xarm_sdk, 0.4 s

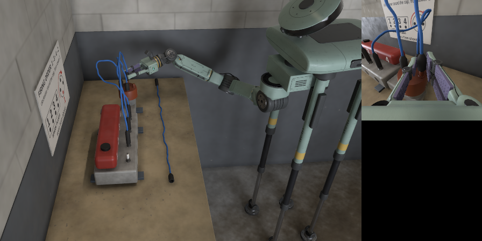R 827 -378 201, 93 33 -15, 34 -94 0, 21. Base. Camera 1009 1198 1091, -22 -77 -60, -96 27 2
arm.set_servo_cartesian([826.7, -378.1, 201.2, 178.7, -81.6, 21.1])
arm.set_gripper_position(149)
base.move(0.0, 0.0, 0.0)

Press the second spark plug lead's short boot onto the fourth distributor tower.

arm.set_servo_cartesian([827.6, -378.0, 182.4, 179.0, -81.6, 20.8])
arm.set_gripper_position(0)
base.move(-0.1, 0.0, 0.0)
